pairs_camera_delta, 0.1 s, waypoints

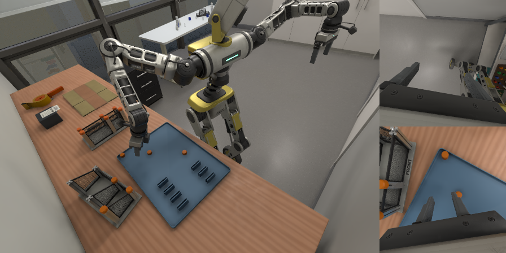R -235 106 840, -19 68 71, 10 -71 70, 42. L 659 -356 917, 14 70 70, -80 49 -34, 110. Base. Camera 1551, -13 -70 -70

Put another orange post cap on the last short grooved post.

R: position x=+17 y=-5 z=+59 rotation rx=+1.1 ry=+2.7 rz=+4.5 | L: position x=-1 y=+0 z=+0
